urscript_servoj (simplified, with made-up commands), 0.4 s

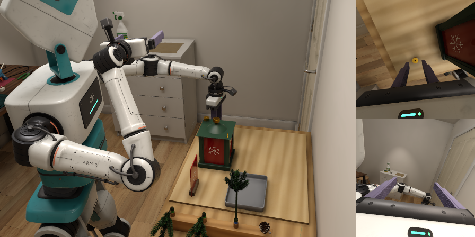R joints 77 13 -30 127 -105 66 22, 311 111 605, 17 98 -7, 98 -16 9, 128. L joints 73 48 -77 61 -100 84 -10, 560 410 75, 1 0 -100, -38 -92 0, 44. Torso joints 387. Base. Camera 524 -963 924, -9 86 -50, 100 6 -7
right: servoj([1.3524, 0.2289, -0.5183, 2.2191, -1.8371, 1.1554, 0.3827])
right: rq_move(0)
left: servoj([1.2666, 0.8324, -1.3523, 1.0708, -1.7475, 1.4612, -0.1677])
left: rq_move(168)
set_torso([0.387])
set_base([0.000, 0.000, 0.0000])

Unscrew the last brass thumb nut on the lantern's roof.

left: servoj([1.4301, 0.8709, -1.3408, 1.1658, -1.7025, 1.6447, -0.9595])
set_base([0.000, 0.000, -0.0004])
